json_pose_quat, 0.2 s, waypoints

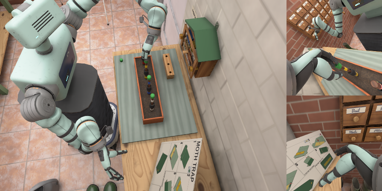R 427 -413 1044, 75 -1 -66, -4 -100 -2, 81, tips 13 -10 103, 18 89 104, 3 90 105. L 475 107 1064, 0 -2 -100, 26 97 -2, 24, tips 13 -19 105, 20 -56 104, 5 -56 104. Base. Camera 531 -505 1857, -6 44 -90, 99 10 -2
{"right": {"position": [0.427, -0.413, 1.044], "rotation": [0.002, -0.911, 0.023, -0.411], "gripper": 0.081, "thumb": [0.013, -0.010, 0.103], "index": [0.018, 0.089, 0.104], "middle": [0.003, 0.090, 0.105]}, "left": {"position": [0.475, 0.107, 1.064], "rotation": [0.000, -0.129, -0.992, 0.009], "gripper": 0.024, "thumb": [0.013, -0.019, 0.105], "index": [0.020, -0.056, 0.104], "middle": [0.005, -0.056, 0.104]}, "base": [0.000, 0.000, 0.000]}

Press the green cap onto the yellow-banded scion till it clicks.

{"right": {"position": [0.429, -0.412, 1.044], "rotation": [0.002, -0.912, 0.023, -0.410]}, "left": {"position": [0.477, 0.109, 1.054], "rotation": [0.001, -0.129, -0.992, 0.001], "gripper": 0.030, "index": [0.020, -0.062, 0.106], "middle": [0.006, -0.061, 0.106]}}
